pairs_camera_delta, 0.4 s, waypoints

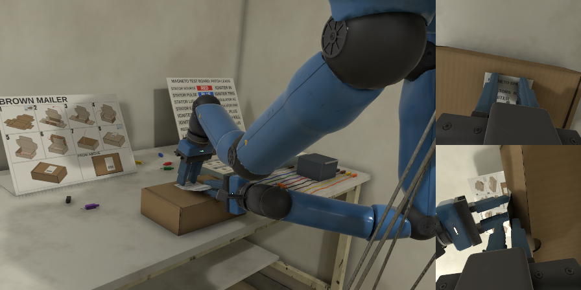R -20 113 1100, -70 -9 71, 1 99 14, 13. L -88 98 1167, -27 87 41, 71 -10 69, 30. Base. Camera 467, 9 -97 -23

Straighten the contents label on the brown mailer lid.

R: position x=+53 y=-3 z=-18 rotation rx=-0.5 ry=+0.1 rz=-0.5 | L: position x=-1 y=+5 z=+1 rotation rx=+0.1 ry=+0.0 rz=+0.1 | base forward=+0 left=+0 turn_left=+0.0
